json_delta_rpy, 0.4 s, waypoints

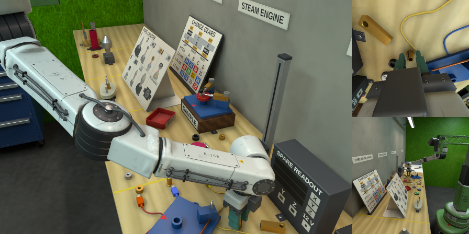R 807 -367 28, 0 -1 -100, -91 -41 0, 31. Base. Camera 477 -788 683, 29 79 -54, 94 -34 0

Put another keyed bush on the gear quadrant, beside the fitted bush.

{"arm": {"position": {"x": -0.1, "y": -0.3, "z": -0.1}, "rotation": {"roll": 0.5, "pitch": -0.1, "yaw": 0.8}, "grip": 0.10}}
